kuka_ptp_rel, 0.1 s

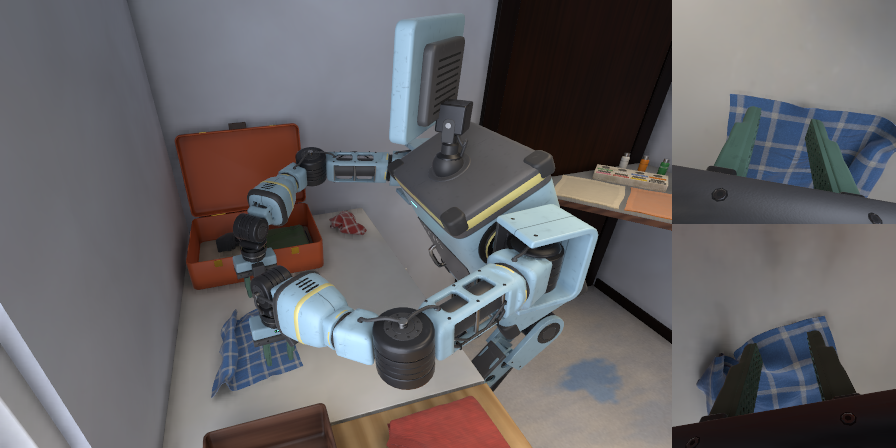R joints 124 24 -105 77 95 -76 -49, 606 -143 64, 4 0 -100, -98 -18 -4, 40. L joints 116 24 -93 83 85 -84 -25, 578 113 63, 4 0 -100, 99 10 4, 40. Torso joints 369. Base. Camera 583 745 773, -20 -84 -50, -97 26 -3

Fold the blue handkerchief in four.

R: PTP_REL {A1 -0.55, A2 -0.33, A3 -0.63, A4 0.15, A5 0.06, A6 0.28, A7 -0.20}
L: PTP_REL {A1 -0.82, A2 0.07, A3 -0.30, A4 0.84, A5 0.01, A6 0.46, A7 1.42}
SET_torso({t1 1.8})
